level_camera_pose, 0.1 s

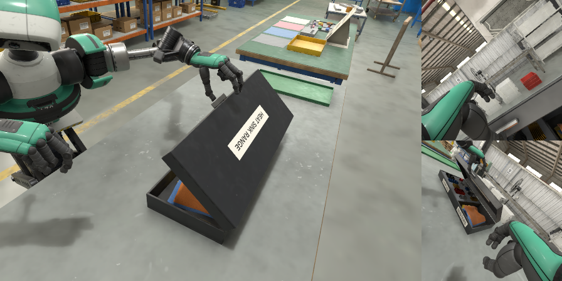R -288 393 401, 26 97 3, 96 -26 14, 22, tips 15 28 124, 24 66 126, 6 66 125, -10 40 66, -22 39 59. L 73 337 683, 52 82 -26, -73 58 36, 69, tips 16 1 122, 24 -83 126, 6 -83 125, -9 -40 66, -21 -39 59. Base. Camera 588, 5 60 80, 100 -8 0
R428598350526597503596474514022t500500500i500500500m500500500r500500500l500500500 L518584421552582474427558536069t500500500i500500500m500500500r500500500l500500500 B500500500

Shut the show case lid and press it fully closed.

Rr500501500 L517585421554580473428560536084t501509499i500494500m500494500
